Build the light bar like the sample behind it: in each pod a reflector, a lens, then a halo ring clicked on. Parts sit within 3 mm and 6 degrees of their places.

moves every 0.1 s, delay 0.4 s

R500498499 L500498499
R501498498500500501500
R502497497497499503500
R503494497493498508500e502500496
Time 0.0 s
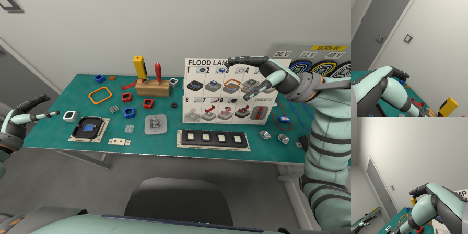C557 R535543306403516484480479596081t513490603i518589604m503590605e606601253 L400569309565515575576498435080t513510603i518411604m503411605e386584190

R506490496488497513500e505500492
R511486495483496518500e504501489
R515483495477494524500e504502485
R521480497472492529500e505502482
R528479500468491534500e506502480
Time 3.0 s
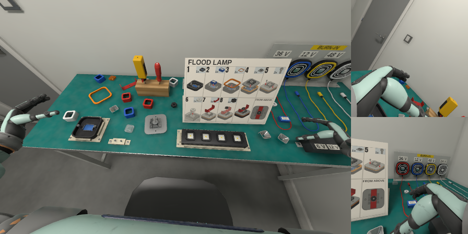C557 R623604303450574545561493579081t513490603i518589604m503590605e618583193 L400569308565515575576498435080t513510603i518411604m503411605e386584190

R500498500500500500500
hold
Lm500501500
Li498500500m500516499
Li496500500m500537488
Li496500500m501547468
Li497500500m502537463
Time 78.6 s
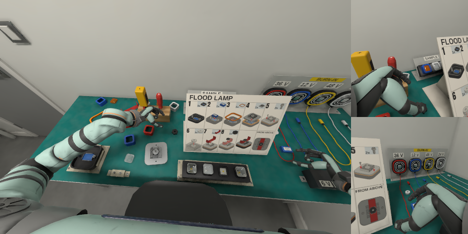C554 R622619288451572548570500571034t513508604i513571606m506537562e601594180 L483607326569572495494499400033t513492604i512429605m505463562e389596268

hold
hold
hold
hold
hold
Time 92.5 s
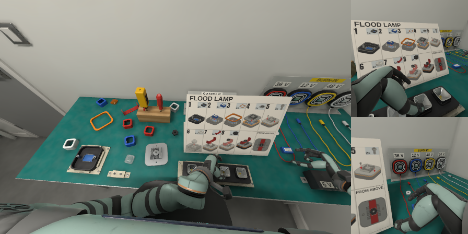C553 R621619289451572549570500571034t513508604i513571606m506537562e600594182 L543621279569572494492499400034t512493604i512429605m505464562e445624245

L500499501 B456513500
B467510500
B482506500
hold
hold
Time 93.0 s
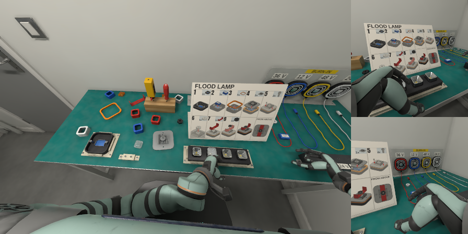C553 R621619289451572549570499571034t513508604i513571606m506537562e601594183 L543621279570572494492500400034t512493604i512429605m505464562e446624246

hold
hold
hold
hold
hold
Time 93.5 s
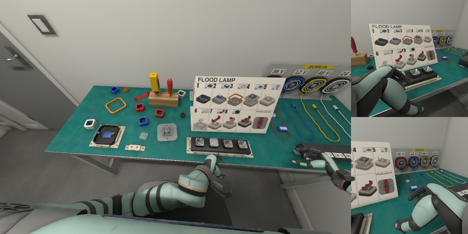C553 R622619290451572549570500571034t513508604i513571606m506537562e601595184 L544621280569572494492499400034t512493604i512429605m505464562e446624247

hold
hold
hold
L487499507500501500500t500505500i500494500
L474500516500502499500t500506500
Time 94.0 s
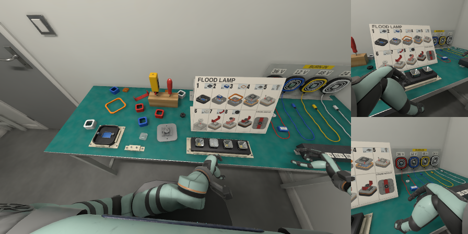C553 R621619289451572549570500571034t513508604i513571606m506537562e601594183 L543621279569572494492499400034t512493604i512429605m505464562e446624246

L464500524500502499500e463498518
L458500529500503499500e456494522
L456501532500503499500e451489522
L456501531500503499500e450484521
L456501530500503499500e449480520
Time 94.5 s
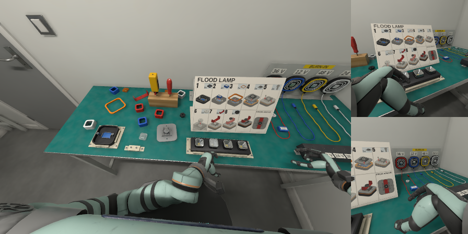C553 R621619289451572549570500571034t513508604i513571606m506537562e600594183 L539621281569572493491499400037t512495604i512426605m505464562e440624247

L456501530500503499500e449475518
L456501530500502499500e451470515
L455500529500502499500e453467512
L454499528e457465508
L454498527
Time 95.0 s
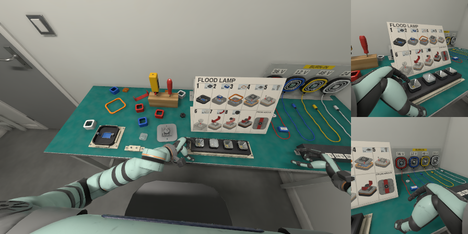C553 R621619289451572549570500571034t513508604i513571606m506537562e601594182 L515622299570570488485499401043t512499604i512423605m505464562e413617259

L454497525
L454497524500499500500
L453497523500498501500
L452496522500497501500
L452495521500496502500
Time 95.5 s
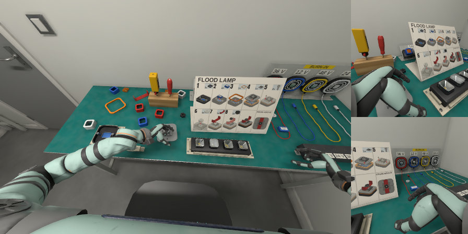C553 R622619289451572549570500571034t513508604i513571606m506537562e601594182 L490622315571569486481499402043t512499604i512423605m505464562e388599265

L452495519501496502500
L451495517501496502500
L451496516500496501500
L452496515500496501500e493463499
L452496514500497502500e494488487
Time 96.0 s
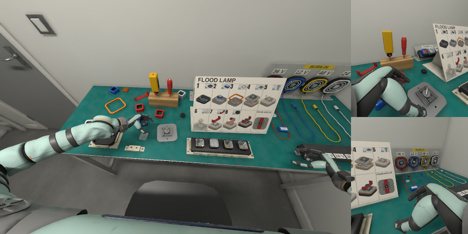C553 R622619289451572549570500571034t513508604i513571606m506537562e601594182 L464621328570570489486499401043t512499604i512423605m505464562e373576264

L451497511500498501500
L450497508500498500500
L449498507
L449499507501499500500
L449499506
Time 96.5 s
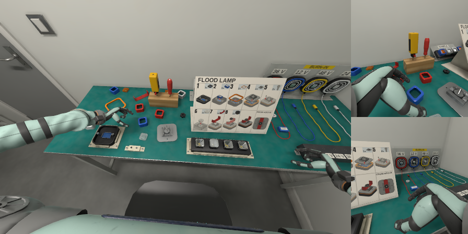C553 R622619289451572549570500571034t513508604i513571606m506537562e601594182 L437620338569572494493499400043t512499604i512423605m505464562e368558262

L449499506500499501500
L448499507e504516499
L448499506500499500500e507524503
L448500506500498500500e509523509
L448501506500498501500e511518517
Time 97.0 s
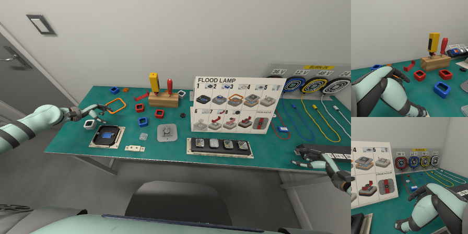C553 R622619289451572549570500571034t513508604i513571606m506537562e601595182 L409619342569572496495500400043t512499604i512423605m505464562e367565253

L451507503500496502500e510513519
L455513499499494503500e509509516
L465514497499494504500e508509512
L475513496500494503500
L487508497500496502500
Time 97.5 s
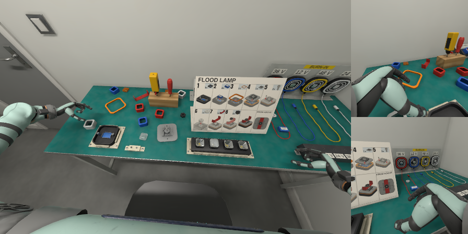C553 R622619289451572549570500571034t513508604i513571606m506537562e601594182 L379619346569572498497500400043t512499604i512423605m505464562e371576256

hold
L500498500
hold
L501499500
L504505500
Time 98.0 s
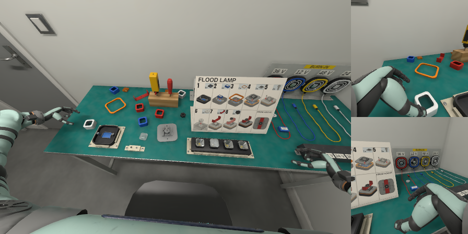C553 R622619289451572549570500571034t513508604i513571606m506537562e601594182 L362626345566575505507500400043t512499604i512423605m505464562e374580262

L508512500
L512517500
L514520500500500501500
L512519500
L511516500
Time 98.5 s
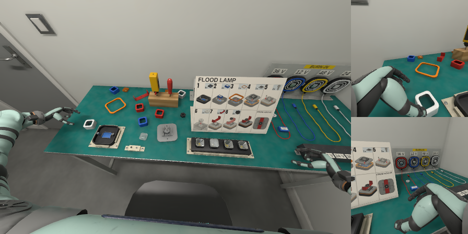C553 R622619289451572549570500571034t513508604i513571606m506537562e601594182 L362628345566575505507500400043t512499604i512423605m505464562e375580262

L510512500
L508509500t500498500i500502500
L505505500t500493500i500508500
L503502500t500488500i500513500
Lt500488500i500512500
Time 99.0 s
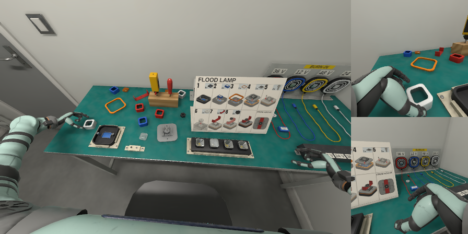C553 R622619289451572549570500571034t513508604i513571606m506537562e601594182 L368638345565576505507500400043t512499604i512423605m505464562e377586261

Lt500495500i500501500
Lt501493500i502509499
Lt502482498i503520497m500500498
Lt502471494i504531492m500500497
hold
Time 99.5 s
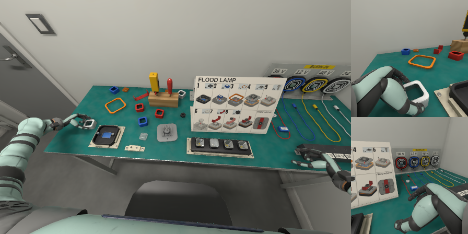C553 R622619289451572549570500571034t513508604i513571606m506537562e601594182 L371642346565576505507500400032t512492605i512431605m505464562e379588261

Lt502469493i503531491m500500497
L501497498m500500497
hold
L501498499
Lt504470493m500500497
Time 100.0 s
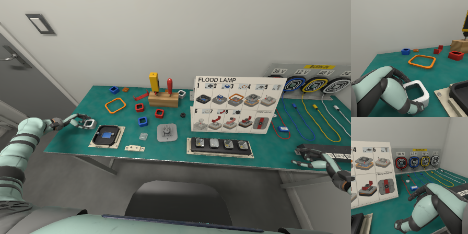C553 R622619289451572549570500571034t513508604i513571606m506537562e601594182 L371642346565576505507500400030t512491605i514433605m505464559e379588261

hold
L500493500
L500481500
L501469499t505470493i500531491m500499499
L503463498
L509464497
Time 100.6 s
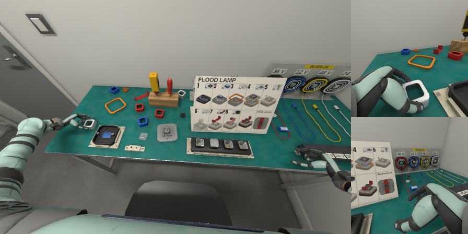C553 R622619289451572549570500571034t513508604i513571606m506537562e601594182 L371641345565576505507500400030t512490605i516433606m505463555e378588261

L520472495
L532482493500501499500e490486480
L543491491e493490480
L549497489500502500500t499470493i505530492m500500499
L551498489
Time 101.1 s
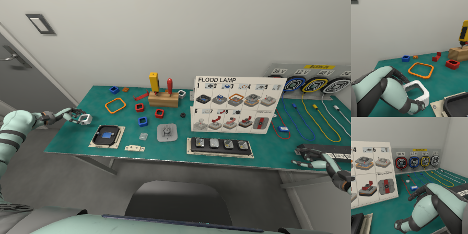C553 R622619289451572549570500571034t513508604i513571606m506537562e601594182 L373627345565576505508500400030t516491605i511433605m505463553e372581254

L551499489500502499500
L551499489
L551499489500502500500
L551499490
L551498490
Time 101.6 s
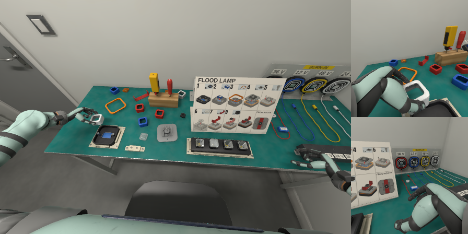C553 R622619289451572549570500571034t513508604i513571606m506537562e601595183 L396623340565576503506500400030t516491605i512433605m505463553e368576244

L551498489500502499500t499470492i504531491
L551499489
L551499489500502500500e513535505
L551498490
L550498490500501500500
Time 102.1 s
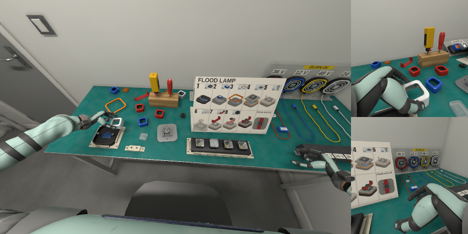C553 R622619289451572549570500571034t513508604i513571606m506537562e601595182 L424623334565576502503500400030t515491605i512433605m505463552e367571246

L550498490500502499500
L550498489
L551499489500501500500
L551499489500502500500
L550498489
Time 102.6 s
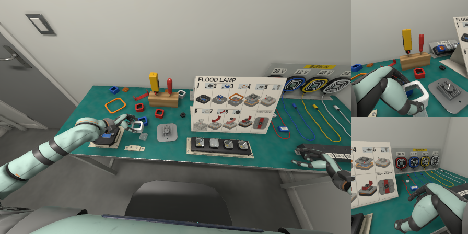C553 R622619289451572549570500571034t513508604i513571606m506537562e601594182 L453622328565576500500500400030t513491604i511433605m505463552e375587250

L550498489500501500500
L550499489500502500500
L550499489
L550498489500502500500
L549498489
